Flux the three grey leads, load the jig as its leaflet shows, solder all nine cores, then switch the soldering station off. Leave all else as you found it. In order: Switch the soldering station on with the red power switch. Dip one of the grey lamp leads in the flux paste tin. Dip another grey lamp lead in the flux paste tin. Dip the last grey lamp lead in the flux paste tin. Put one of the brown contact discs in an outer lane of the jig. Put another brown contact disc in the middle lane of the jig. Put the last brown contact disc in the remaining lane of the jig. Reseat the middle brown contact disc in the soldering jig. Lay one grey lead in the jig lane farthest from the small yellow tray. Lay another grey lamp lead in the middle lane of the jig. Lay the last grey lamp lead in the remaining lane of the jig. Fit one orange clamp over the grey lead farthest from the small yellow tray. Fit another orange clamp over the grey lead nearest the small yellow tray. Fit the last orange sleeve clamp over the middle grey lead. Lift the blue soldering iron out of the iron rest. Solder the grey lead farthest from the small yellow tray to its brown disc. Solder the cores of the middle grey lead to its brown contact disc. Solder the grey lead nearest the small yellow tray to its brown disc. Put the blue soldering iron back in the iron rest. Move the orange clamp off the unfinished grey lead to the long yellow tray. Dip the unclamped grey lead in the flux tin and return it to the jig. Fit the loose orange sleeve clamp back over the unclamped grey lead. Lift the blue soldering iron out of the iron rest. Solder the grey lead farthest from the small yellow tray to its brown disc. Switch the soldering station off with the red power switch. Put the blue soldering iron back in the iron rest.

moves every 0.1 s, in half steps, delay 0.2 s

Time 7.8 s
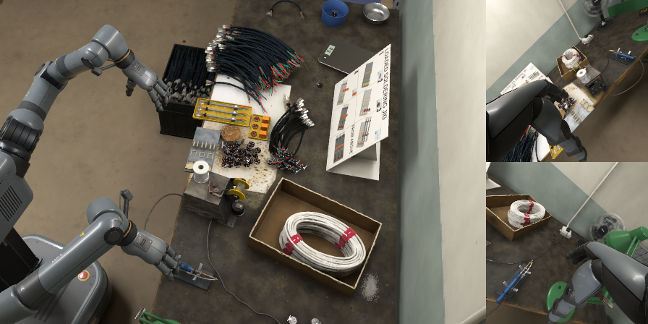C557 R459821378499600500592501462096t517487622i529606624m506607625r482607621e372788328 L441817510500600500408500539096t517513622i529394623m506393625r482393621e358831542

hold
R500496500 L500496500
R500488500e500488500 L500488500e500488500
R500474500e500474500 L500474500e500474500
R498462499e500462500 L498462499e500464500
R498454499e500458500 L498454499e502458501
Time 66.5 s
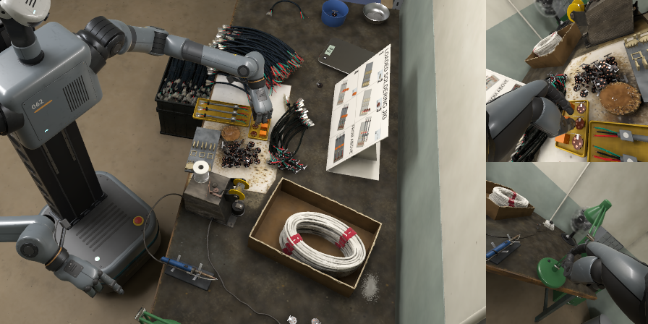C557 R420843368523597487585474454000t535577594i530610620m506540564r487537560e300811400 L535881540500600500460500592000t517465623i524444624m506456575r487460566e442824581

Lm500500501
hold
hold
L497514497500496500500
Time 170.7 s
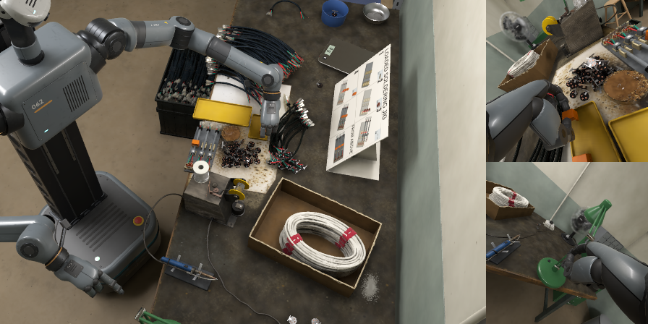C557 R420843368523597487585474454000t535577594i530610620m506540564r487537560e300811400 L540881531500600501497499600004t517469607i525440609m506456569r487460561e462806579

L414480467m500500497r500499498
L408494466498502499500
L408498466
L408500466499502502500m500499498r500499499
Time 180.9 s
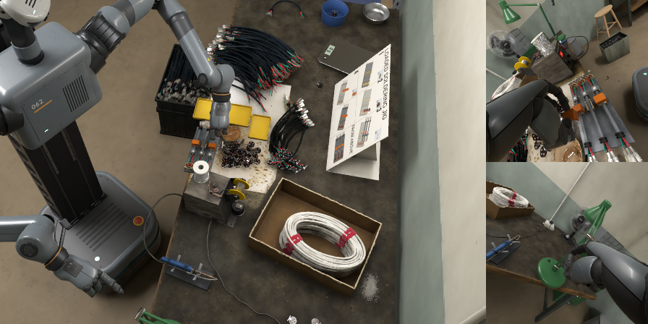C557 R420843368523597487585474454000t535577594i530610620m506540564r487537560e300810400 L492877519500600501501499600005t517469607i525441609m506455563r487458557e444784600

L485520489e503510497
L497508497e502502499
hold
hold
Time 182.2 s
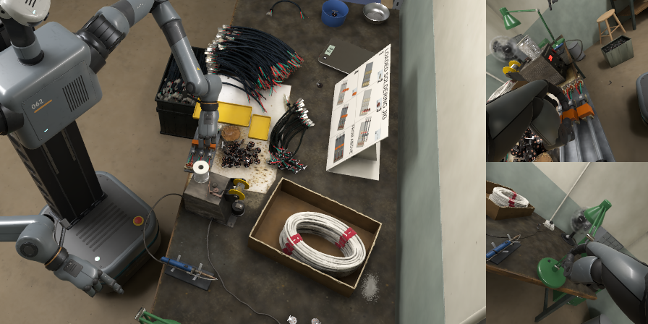C557 R420843368523597487585474454000t535577594i530610620m506540564r487537560e300810400 L486886516501600494499507600004t517469607i525441609m506455564r486457557e441791600

L498518501
L498526501
hold
L497522503
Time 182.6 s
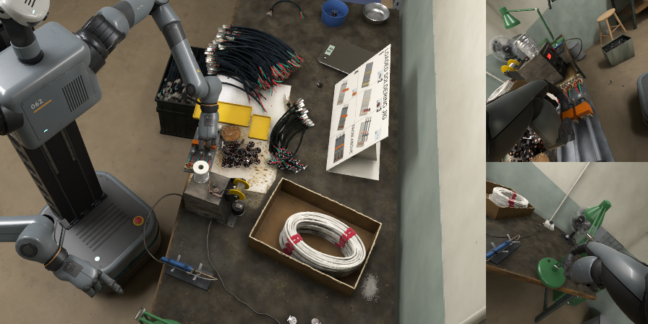C557 R419843368523597487585474454000t535577594i530610620m506540564r487537560e300810400 L486887516501600493499507600004t517469607i525441609m506455563r486457557e441793600

hold
hold
L496508505
L498496506
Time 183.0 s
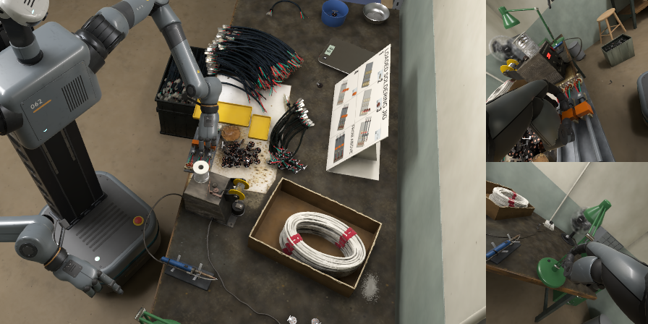C557 R419843368523597487585474454000t535577594i530610620m506540564r487537560e300811400 L487888516501600493499507600005t517470606i525441608m506455563r486457557e441793600

L497494503
hold
L498496501
hold
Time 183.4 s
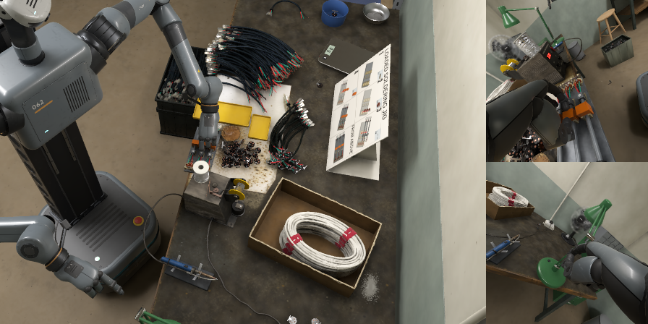C557 R420843368523597487585474454000t535577594i530610620m506540564r487537560e300811400 L486887516501600494499506600004t517468608i525440610m506455563r486457557e441792600

L498500499
hold
hold
hold
L500500500
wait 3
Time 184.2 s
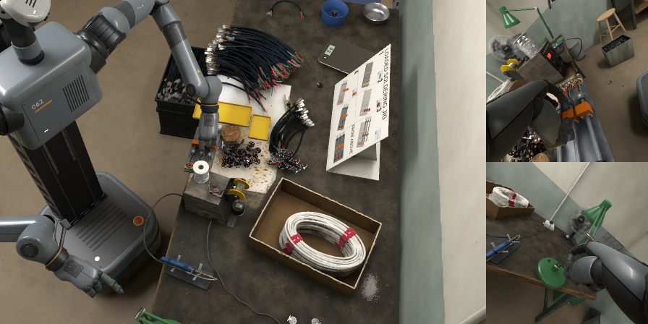C557 R420843368523597487585474454000t535577594i530610620m506540564r487537560e300810400 L486887516501600494499506600004t517468608i525440610m506455563r486457557e441792600

Lt503481489i498520486
Lt501490496i499511495
Lt500501500i500501500
Li500499500
Lt500502500i500498500
Lt500502500i500498500
Lt500504501i500497500
Lt500507501i501492499m500501505r500502504
Lt501504500i501494499m500502507r500502506
Li500497499m500501509r500502507
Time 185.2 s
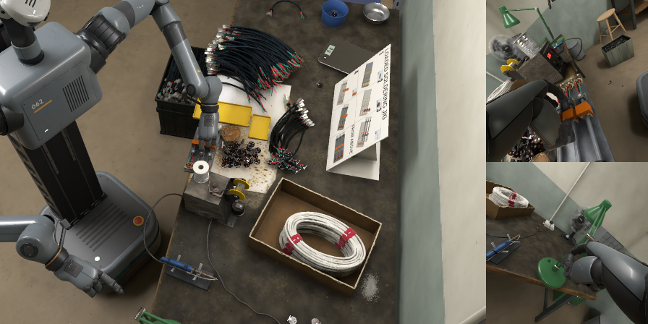C557 R420843368523597487585474454000t535577594i530610620m506540564r487537560e300810400 L486887516501600494499506600010t517473608i525437610m506455563r486457557e441792600

Lr500501505
L500490500m500499504r500500504
L499476502r500500502
L499460504
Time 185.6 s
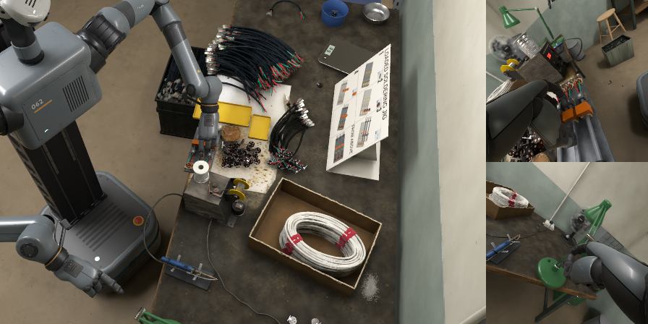C557 R420843368523597487585474454000t535577594i530610620m506540564r487537560e300810400 L486887516501600494499506600014t518476608i526432609m506457573r487460565e441792600

L499446502m500500501
L500446500
L500456500
L500472500
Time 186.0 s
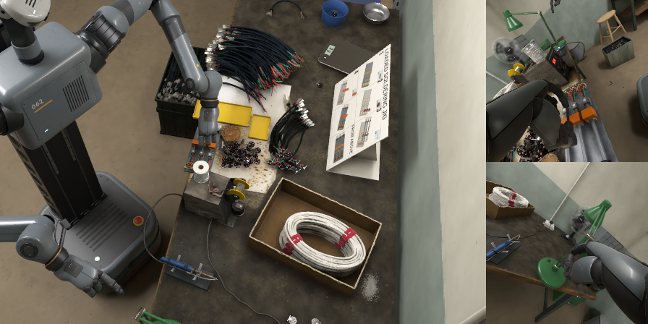C557 R420843368523597487585474454000t535577594i530610620m506540564r487537560e300810400 L486878516501600493499507600015t518476608i526432609m506456574r487460566e439785602

hold
hold
hold
hold
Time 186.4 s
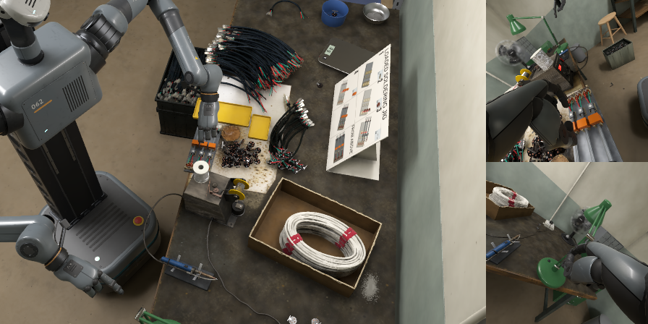C557 R420843368523597487585474454000t535577594i530610620m506540564r487537560e300810400 L486873516501600493499507600015t518476608i526432609m506456575r487460566e438784603

R500498500 L500498500
R500490500e500490500 L500490500e502484499
R500474500e500474500 L500476500e502470499
R500460500e500460500 L500460500e500458500
R500450500e501454498 L500448500e498454501
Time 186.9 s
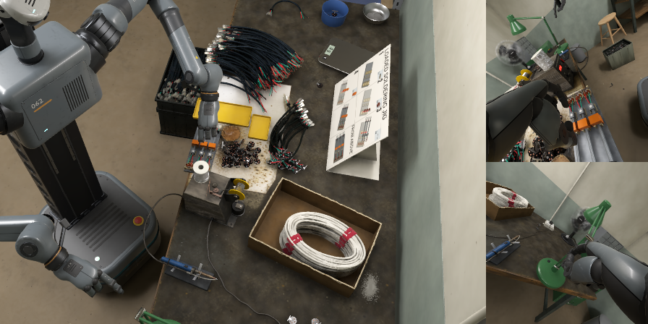C557 R420840368523597487585474454000t535577594i530610620m506540564r487537560e300808400 L486870516501600494499506600015t518476608i526432609m506456575r487460566e439781603

R499446502e499452498 L498446499e498452501
R499452502e499454498 L498452499e498456501
R500460500e500460500 L500460500e500460500
R501460498e500460500 L502460501e500460500
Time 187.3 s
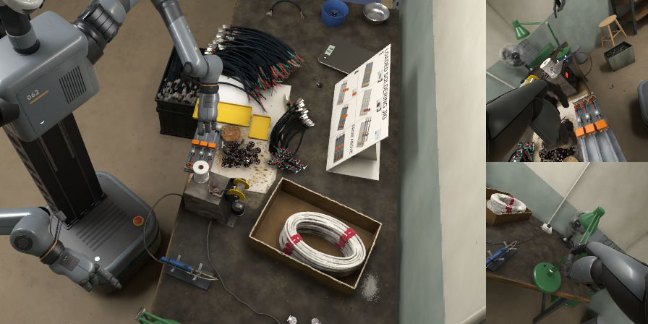C557 R420829368523597487585474454000t535577594i530610620m506540564r487537560e300798400 L486859516501600493500507600015t518476608i526432609m506456575r487460566e438771603

R500460500e499460502 L502462501e500460500
R500468500e499462504 L499466502e502460499
R500482500e501474504 L500480500e505470497
hold
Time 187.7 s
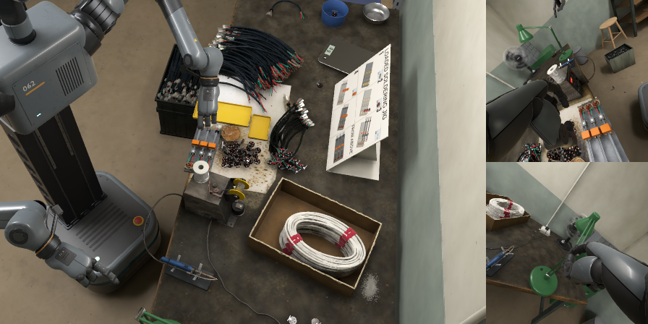C557 R420821368523597487585474454000t535577594i530610620m506540564r487537560e300789400 L486851516501600493499507600015t518476608i526432609m506456575r487460566e438762603

R500500500 L500500500
hold
hold
hold
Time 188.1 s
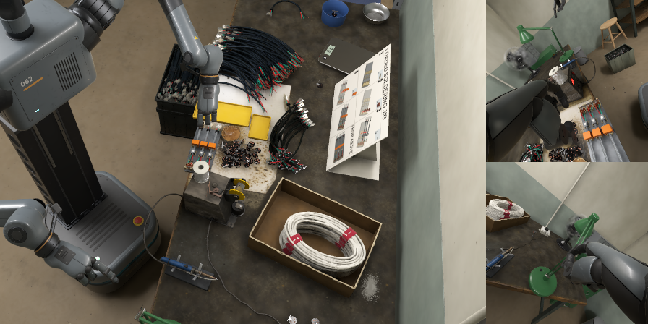C557 R420821368523597487585474454000t535577594i530610620m506540564r487537560e300788400 L486851516501600494499507600015t518476608i526432609m506456575r487460566e439761603

Lt500500501i500499502m500500501
Lt499506508i501491510m500499512r500501505
Lt499519514i502477515m500485534r500498527
Lt499531513i503470512m500462545r498471550
Lt500529506i502475504m500443535r496443548
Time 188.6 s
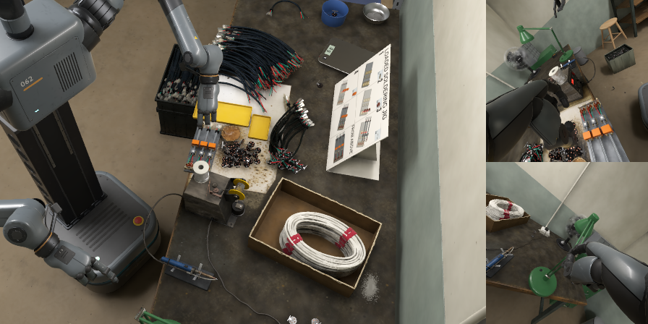C557 R420821368523597487585474454000t535577594i530610620m506540564r487537560e300788400 L486851516501600493499507600021t517479613i526426617m506457583r487461570e439761603

Lt501518500i501488499m500458515r495443526
Lt501508498i501494498m500475501r497466506
Lm500488499r498483498
Lr499490498
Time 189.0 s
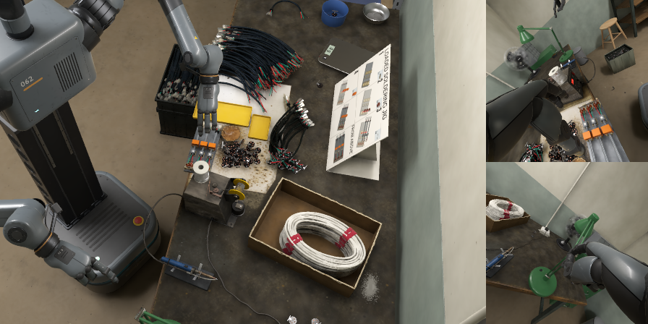C557 R420821368523597487585474454000t535577594i530610620m506540564r487537560e300788400 L486851516501600493499507600092t517510623i529397624m506405625r484412623e439761603

L500492492t500490501i499509501m500507500r500500498
L504478474498504501500t500484502i499515501m500512500r501510499
L508462452496508501500t500483501i499515501m500512500r501511500
L511452430493510502500t500486500i499512500m500512500r501512500
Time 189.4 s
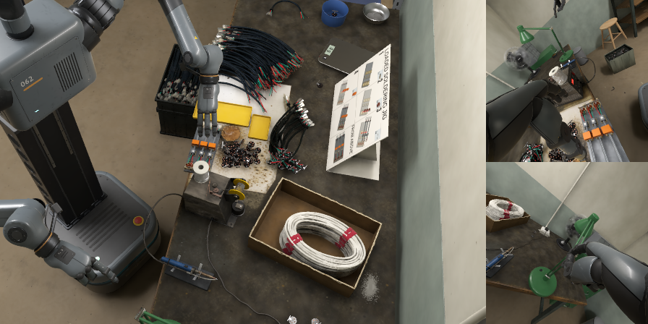C557 R420821368523597487585474454000t535577594i530610620m506540564r487537560e300788400 L486849515500600493500507600090t517507623i528400624m506399625r482398621e440760602

L511448416491512501500t500487500i499513500m500512500r501512500
L507452408491514501500t500487500i499512500m500512500r501511500
L500462404491514501500t500494500i499511500m500512500r501512500
L496472398489512501500t500497500i500505500m500505500r501511500
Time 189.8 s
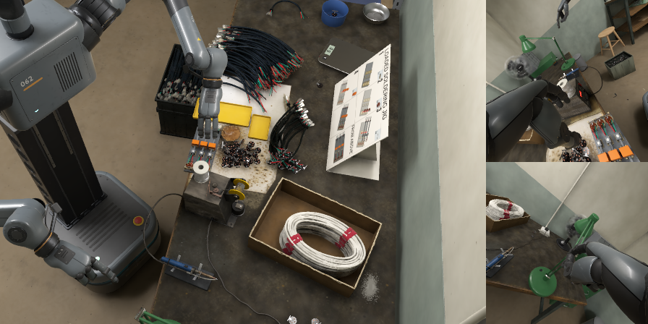C557 R420821368523597487585474454000t535577594i530610620m506540564r487537560e300788400 L488839500499599488508512599055t517489623i527418625m506415625r484414621e450761597

L492480397489512501500t500498500i500503500m500505500r500505500
L488490396491512501500m500503500r500503500
L486496395491512501500t500497500i500501500m500503500
L484498395491510501500t500496500i500504500r500502500
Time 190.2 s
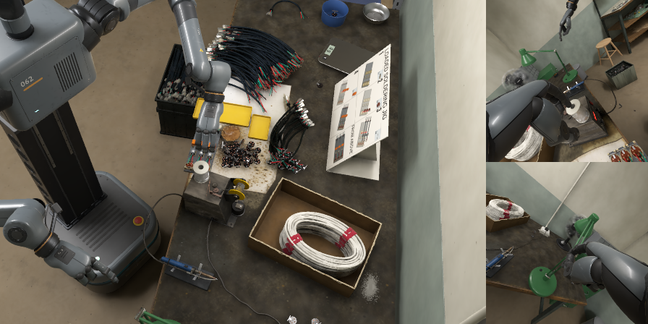C557 R420821368523597487585474454000t535577594i530610620m506540564r487537560e300788400 L487834478496598483517518597042t517483623i526425625m506424625r485424621e461770586

L484498395491510501500t499500500i500501500
L483500397491510501500t500499500
L483502397491510501500
L483504397492510500500i500499500
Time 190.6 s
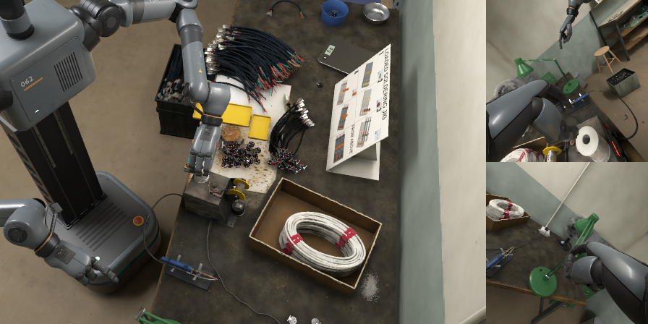C557 R420821368523597487585474454000t535577594i530610620m506540564r487537560e300788400 L483834456493597478524523594037t517481623i526428625m506426625r485426621e468785570

L483510397494510500500
L483518399494508500500
L484530403494508500500
L486542410494506500500
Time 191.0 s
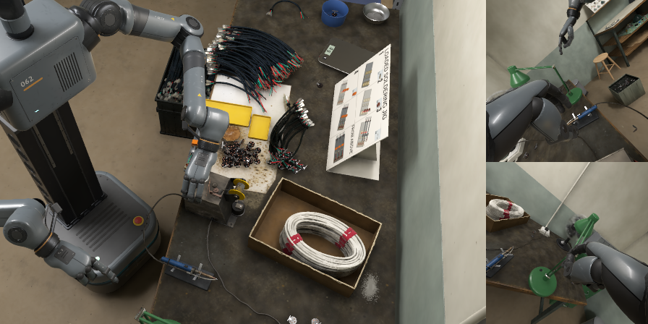C557 R420821368523597487585474454000t535577594i530610620m506540564r487537560e300788400 L480836433490596474531528591037t517480623i526426625m506426625r485426621e472794550

L486554414496504501500
L489566421
L490574430
L491578434
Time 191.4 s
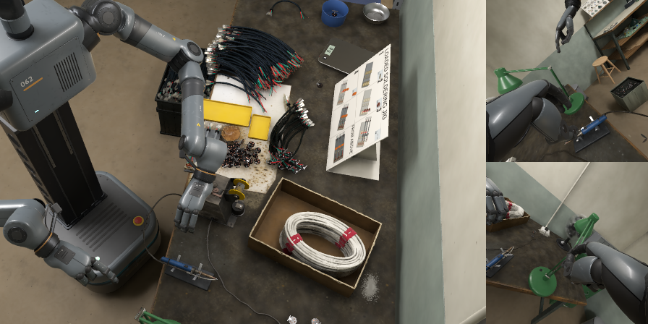C557 R420821368523597487585474454000t535577594i530610620m506540564r487537560e300788400 L476845414488595471535531588037t517480623i526426625m506426625r485426621e470800531

L490574443
L493558456
L496540472
L500518487
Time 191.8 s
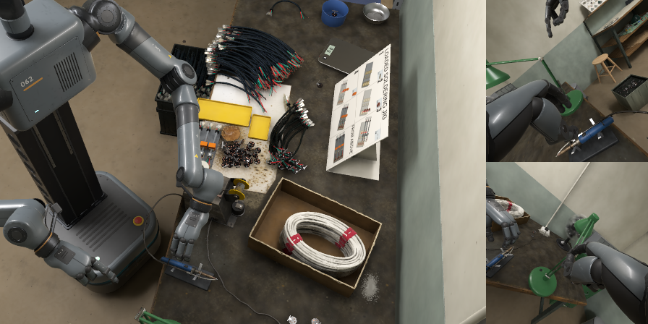C557 R420821368523597487585474454000t535577594i530610620m506540564r487537560e300788400 L474861400488595471535531588037t517480623i526426625m506426625r485426621e465803515

hold
hold
hold
hold
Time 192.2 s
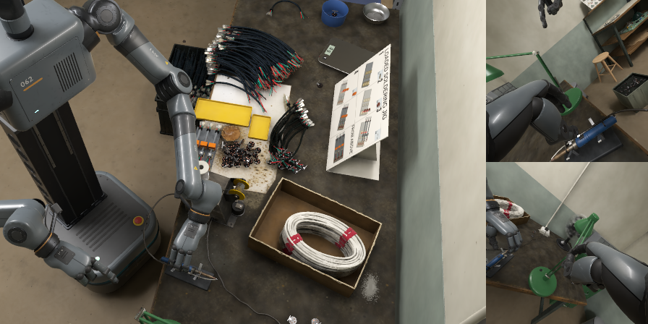C557 R420821368523597487585474454000t535577594i530610620m506540564r487537560e300788400 L473864397488595471534531589037t517480623i526426625m506426625r485426621e464803513

L507524512t500501500i500499500m500499500r500499500
L513546521500498500500
L510562516500496500500
L504564501
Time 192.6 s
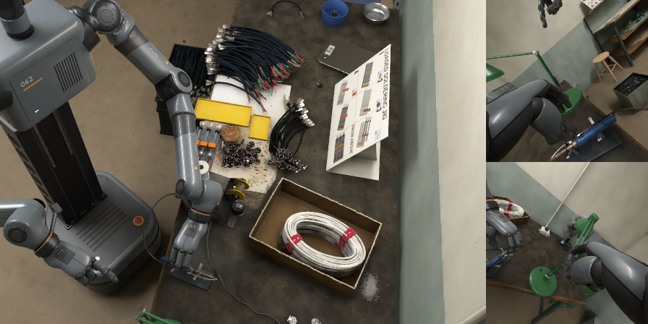C557 R420821368523597487585474454000t535577594i530610620m506540564r487537560e300788400 L474868399489595471534531589038t517480623i526426625m506426625r485426621e462804513

L498554493
L495536490
L495518494
hold
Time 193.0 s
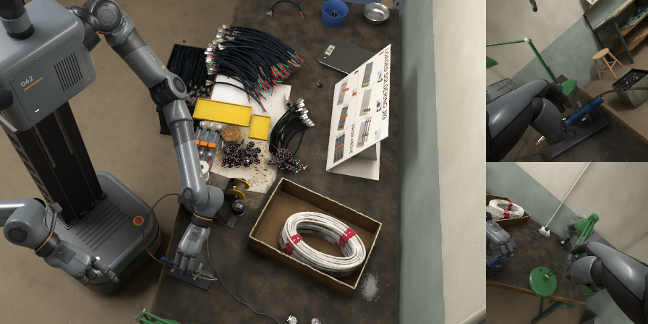C557 R420821368523597487585474454000t535577594i530610620m506540564r487537560e300788400 L475880399489595471533531589039t517481623i526425625m506425625r485425621e458806507

hold
hold
hold
hold
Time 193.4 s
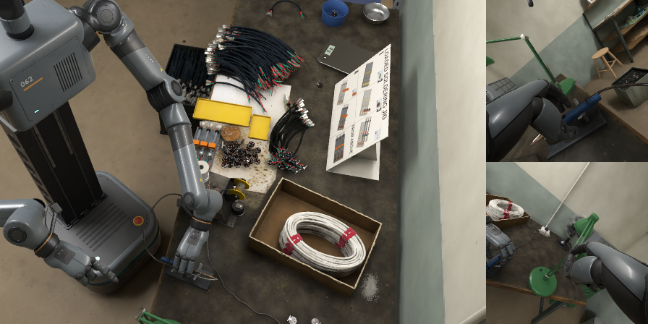C557 R420821368523597487585474454000t535577594i530610620m506540564r487537560e300788400 L475881399489595471533531589039t517481623i526425625m506425625r485425621e457806506

Lt500495500i500505500m500505500r500505500
hold
Li500505500m500505500r500505500
L502500501t500496500i500505500m500505500r500499500
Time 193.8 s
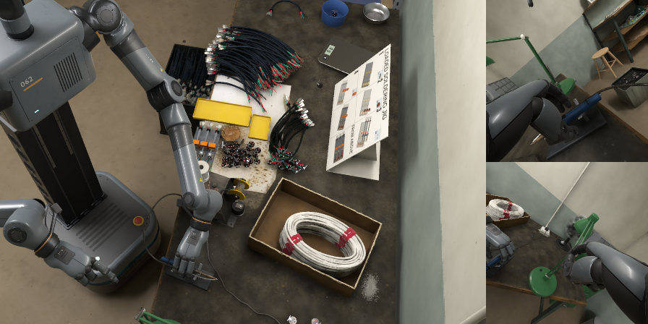C557 R420821368523597487585474454000t535577594i530610620m506540564r487537560e300788400 L475881399489595471533531589037t517480623i526426625m506426625r485426621e457806506

Li500505500m500505500r500498500
Lt500497500i500505500m500505500
Lt500496500i500501500m500505500
Li500499500m500500499
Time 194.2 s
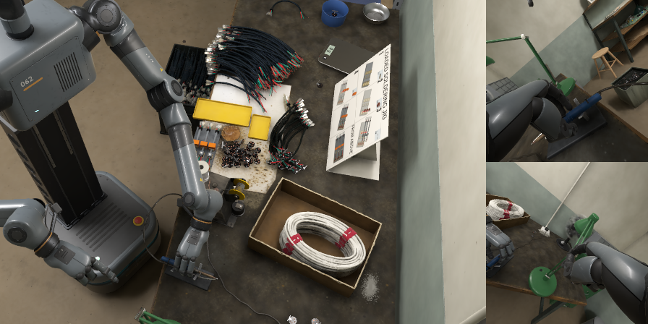C557 R420821368523597487585474454000t535577594i530610620m506540564r487537560e300788400 L475881399489595471533531589024t517474623i525434625m506433625r485428621e458806506

Lt500496500m500499500
Lt500496500
Lt500496500
Lt500499500
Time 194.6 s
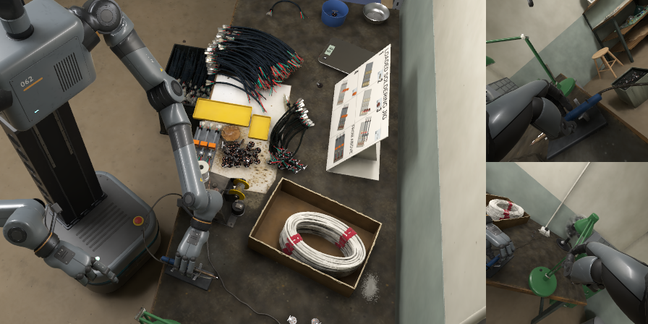C557 R420821368523597487585474454000t535577594i530610620m506540564r487537560e300788400 L475881399489595471533531589020t517470624i525433625m506434625r485428621e458806506

Lt500495498i500505499m500503499r500502500
hold
Lt500494499i500505499m500504499
Lr500502500
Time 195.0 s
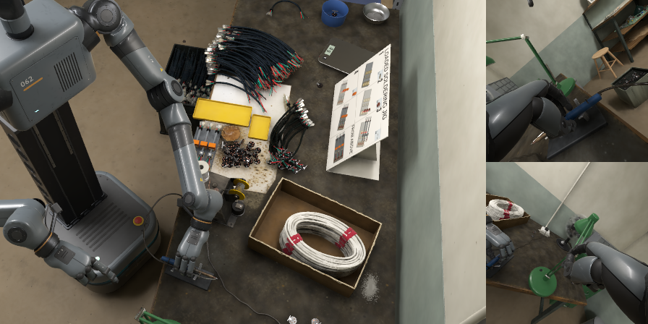C557 R420821368523597487585474454000t535577594i530610620m506540564r487537560e300788400 L475881399489595471533531589017t517468623i525435625m506434625r485429621e458806506

Lt501495499
Lt501494498
Lr500502500
hold
